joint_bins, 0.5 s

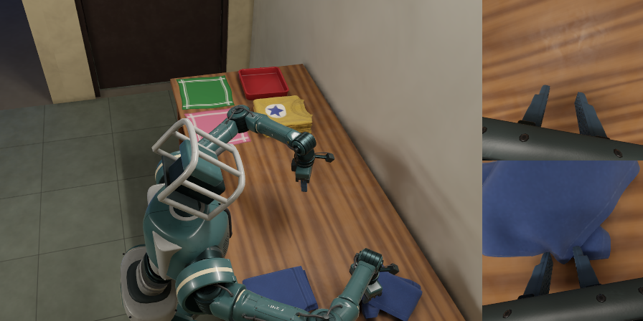R joints 102 41 -110 86 -86 74 37, 550 -234 37, 14 -1 -99, 12 -99 2, 31. L joints 98 39 -79 102 -90 100 32, 481 160 163, 18 1 -98, -49 -87 -9, 38. Torso joints 255. Base. Camera -85 -836 1384, 21 67 -71, 97 -26 5

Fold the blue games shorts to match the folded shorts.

127 127 128 125 129 128 126 24 128 128 128 128 128 128 128 89 128 128 128 128
